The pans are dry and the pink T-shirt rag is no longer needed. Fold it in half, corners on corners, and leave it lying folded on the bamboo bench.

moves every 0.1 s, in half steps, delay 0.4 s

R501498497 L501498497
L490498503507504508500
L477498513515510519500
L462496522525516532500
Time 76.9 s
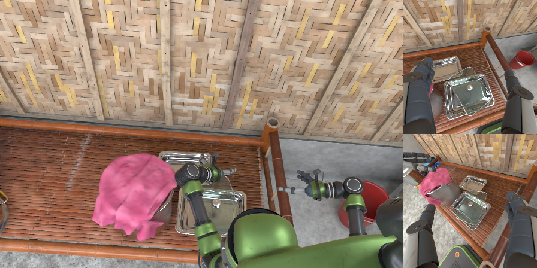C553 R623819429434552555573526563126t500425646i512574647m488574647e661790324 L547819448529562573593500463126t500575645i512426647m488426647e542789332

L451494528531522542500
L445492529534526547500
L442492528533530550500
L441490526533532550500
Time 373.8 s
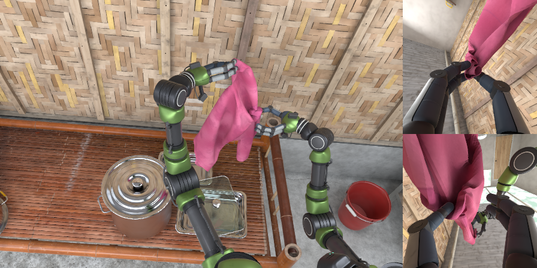C553 R581755458400500505495499400060t500461646i512538647m488538647e646821383 L544690459592491538469542585000t500506646i512493648m488494647e509769397

R555592499501506506500
R536614503500508509500
R523624503501510511500
R516626504500510509500
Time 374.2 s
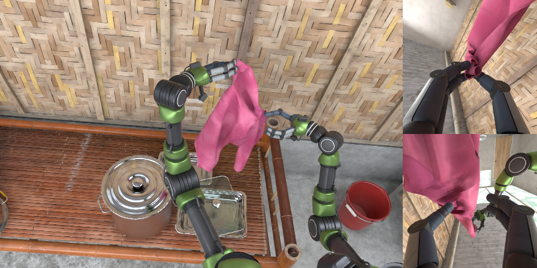C553 R594761457400500505495500400060t500461646i512538647m488538647e653827380 L544690459592491538469542585000t500506646i512493648m488494647e509769397

R512628505502508508500
R507628505500508509500
R501630506501508511500
R492630507501510511500
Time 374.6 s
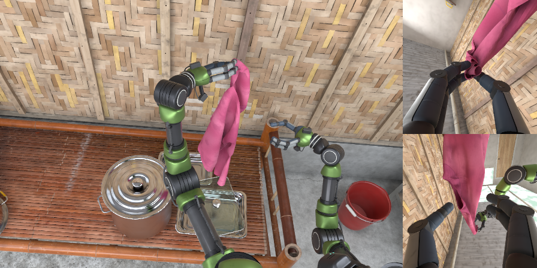C553 R599782458401494511489500401060t500461646i512538647m488538647e656840368 L544690459592491538469542585000t500506646i512493648m488494647e509769397

R485628506502510512500
R478624506502510512500
R473616506501508511500
R472598507500508509500
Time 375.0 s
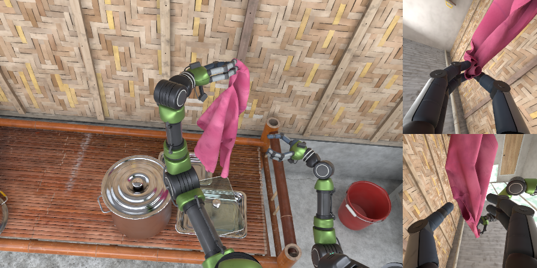C553 R599804460402488515484500401060t500461646i512538647m488538647e656848356 L544690459592491538469542585000t500506646i512493648m488494647e509769397

R475576505501506506500
R485546502500504504500
R496520500
hold
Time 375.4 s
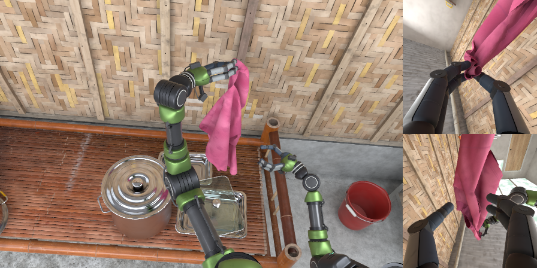C553 R595822461404482520480500402060t500461646i512538647m488538647e654852348 L544690459592491538469542585000t500506646i512493648m488494647e509769397

hold
hold
hold
hold
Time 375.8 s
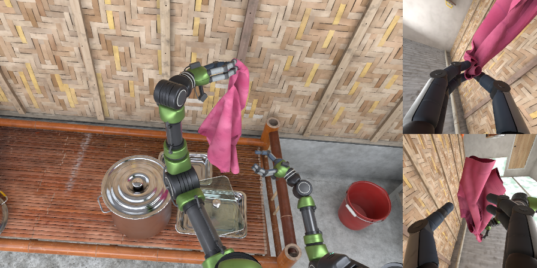C553 R592831462405480522478499403060t500461646i512538647m488538647e653853347 L544690459592491538469542585000t500506646i512493648m488494647e509769397

R499496498
hold
hold
hold
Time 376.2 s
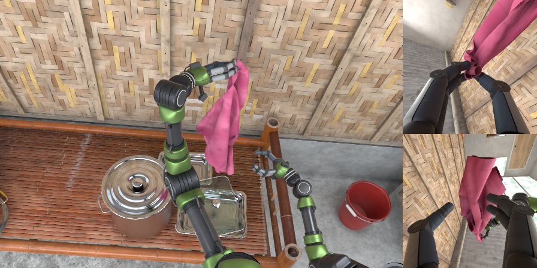C553 R592830462405480522478499403060t500461646i512538647m488538647e653853347 L544690459592491538469542585000t500506646i512493648m488494647e509769397

R501498497
hold
hold
hold
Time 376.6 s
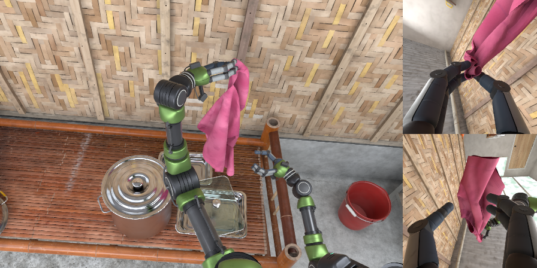C553 R592830462405480522478499403060t500461646i512538647m488538647e653853347 L544690459592491538469542585000t500506646i512493648m488494647e509769397

hold
hold
hold
hold
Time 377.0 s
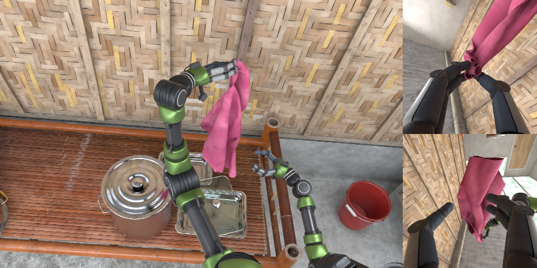C553 R592830462405480522478499403060t500461646i512538647m488538647e653853347 L544690459592491538469542585000t500506646i512493648m488494647e509769397

hold
hold
hold
hold
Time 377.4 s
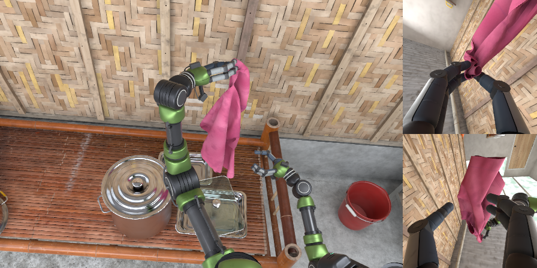C553 R592830462405480522478499403060t500461646i512538647m488538647e653853347 L544690459592491538469542585000t500506646i512493648m488494647e509769397

hold
hold
hold
hold
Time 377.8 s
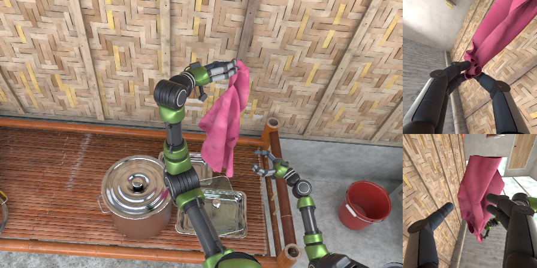C553 R592830462405480522478499403060t500461646i512538647m488538647e653853347 L544690459592491538469542585000t500506646i512493648m488494647e509769397

hold
hold
hold
hold
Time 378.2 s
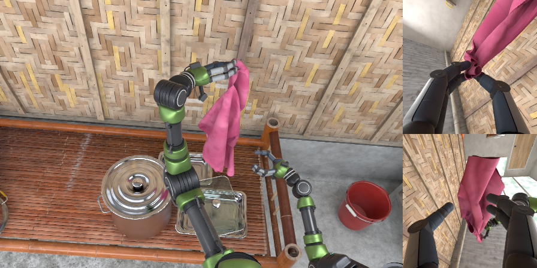C553 R592830462405480522478499403060t500461646i512538647m488538647e653853347 L544690459592491538469542585000t500506646i512493648m488494647e509769397

hold
hold
hold
hold
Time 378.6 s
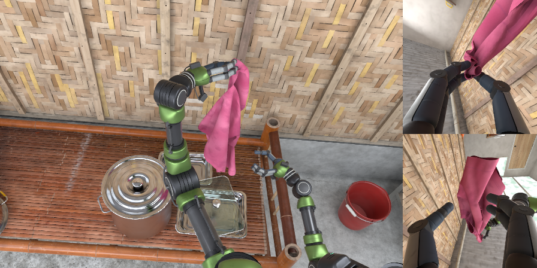C553 R592830462405480522478499403060t500461646i512538647m488538647e653853347 L544690459592491538469542585000t500506646i512493648m488494647e509769397

hold
hold
hold
hold
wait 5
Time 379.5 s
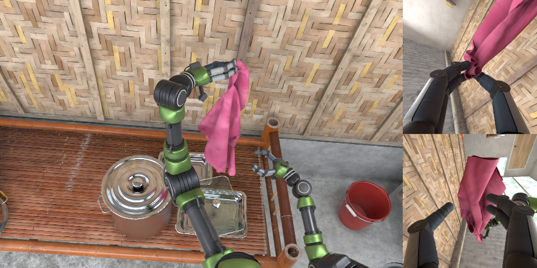C553 R592830462405480522478499403060t500461646i512538647m488538647e653853347 L544690459592491538469542585000t500506646i512493648m488494647e509769397

hold
hold
hold
hold
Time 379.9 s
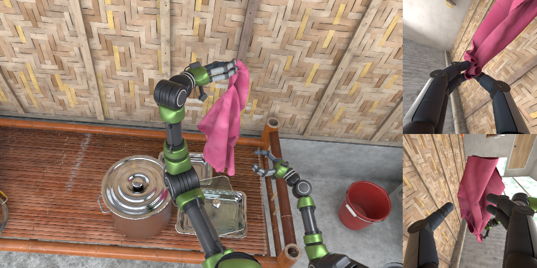C553 R592830462405480522478499403060t500461646i512538647m488538647e653853347 L544690459592491538469542585000t500506646i512493648m488494647e509769397

hold
hold
hold
hold
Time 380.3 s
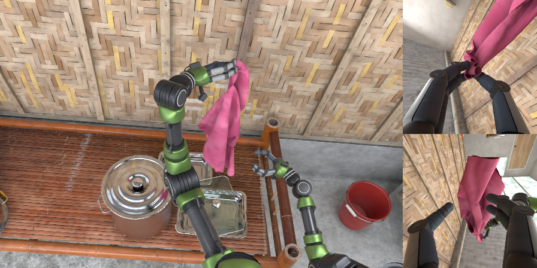C553 R592830462405480522478499403060t500461646i512538647m488538647e653853347 L544690459592491538469542585000t500506646i512493648m488494647e509769397

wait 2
R502504496482494517500t500503500i500497500m500497500 L504500495504494507500
R502510496464490537500 L505502493506486515500
R501516495442484556500t500513498i500490499m500490499 L507504492510478522500
R500518496429482566500t500504500i500497500m500497500 L507506489511474524500
